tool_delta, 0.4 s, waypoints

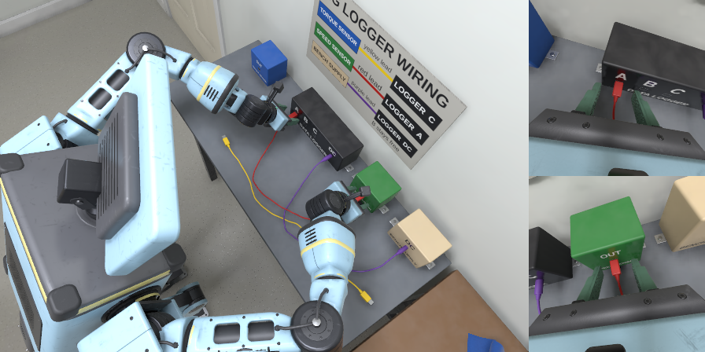R 276 974 365, 62 69 37, 51 1 -86, 51. L 79 973 659, 57 71 42, 59 0 -81, 55. Base. Camera 1836, 0 91 41, 100 0 0

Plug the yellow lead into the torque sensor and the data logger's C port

R491548459464501535500 L478485450536500463500 B500500500
